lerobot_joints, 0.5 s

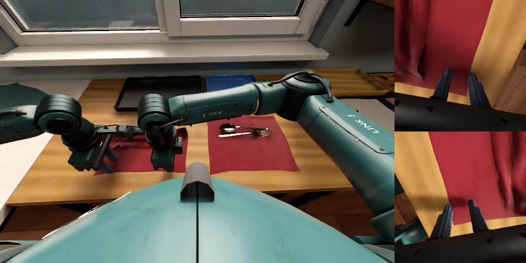R joints 80 1 -92 104 -100 90 11, 309 82 21, 0 0 -100, 100 3 0, 30. L joints 76 73 -89 136 80 -85 -25, 304 262 22, -1 0 -100, -100 -3 1, 30. Torso joints 311. Base. Head 0 52. Camera 105 0 432, 62 0 -78, 0 -100 0
{"right_j1.pos": 80.5, "right_j2.pos": 1.0, "right_j3.pos": -92.4, "right_j4.pos": 103.6, "right_j5.pos": -99.9, "right_j6.pos": 89.9, "right_j7.pos": 11.1, "right_grip.pos": 27, "left_j1.pos": 76.4, "left_j2.pos": 73.5, "left_j3.pos": -88.5, "left_j4.pos": 136.3, "left_j5.pos": 79.5, "left_j6.pos": -84.9, "left_j7.pos": -25.0, "left_grip.pos": 27, "t1.pos": 310.6, "forward.pos": 0.0, "left.pos": 0.0, "turn_left.pos": 0.0, "pan.pos": 0.0, "tilt.pos": 51.5}

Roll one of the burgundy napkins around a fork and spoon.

{"right_j1.pos": 80.2, "right_j2.pos": 1.0, "right_j3.pos": -92.7, "right_j4.pos": 103.6, "right_j5.pos": -100.3, "right_j6.pos": 89.7, "right_j7.pos": 11.2, "right_grip.pos": 27, "left_j1.pos": 75.8, "left_j2.pos": 73.5, "left_j3.pos": -88.8, "left_j4.pos": 136.3, "left_j5.pos": 78.8, "left_j6.pos": -84.4, "left_j7.pos": -25.0, "left_grip.pos": 27, "t1.pos": 310.6, "forward.pos": -0.1, "left.pos": 0.0, "turn_left.pos": 0.0, "pan.pos": 0.0, "tilt.pos": 51.5}
